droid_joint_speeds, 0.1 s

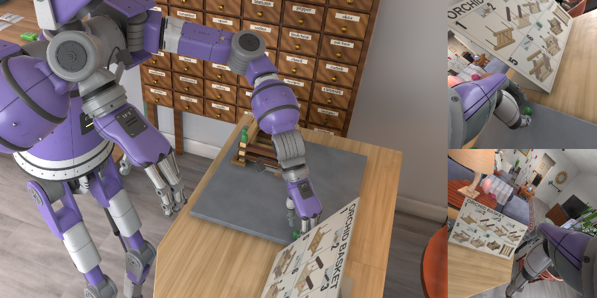R joints 111 51 -60 103 -106 100 -134, 492 -219 434, 0 0 -100, 100 0 0, 96, tips 15 -12 123, 21 106 124, 4 106 125, -13 107 122. L joints 93 38 -108 74 74 -29 22, 594 172 45, 0 0 -100, -90 43 0, 30, tips 15 -24 125, 24 -69 125, 6 -69 125, -10 -40 66. Torso joints 516. Base. Camera 882 -581 927, -45 64 -63, 81 59 3

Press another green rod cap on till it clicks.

[0.00, -0.01, 0.00, -0.01, 0.00, 0.00, -0.01, 0.00, 0.000, 0.000, 0.000, 0.000, 0.000, 0.000, 0.000, 0.000, 0.000, 0.000, 0.000, 0.000, -0.08, -0.05, 0.01, -0.10, 0.02, 0.06, -0.05, 0.69, 0.000, 0.000, 0.000, 0.000, 0.000, 0.000, 0.000, 0.000, 0.000, 0.000, 0.000, 0.000, 0.000, 0.000, 0.000, 0.00]
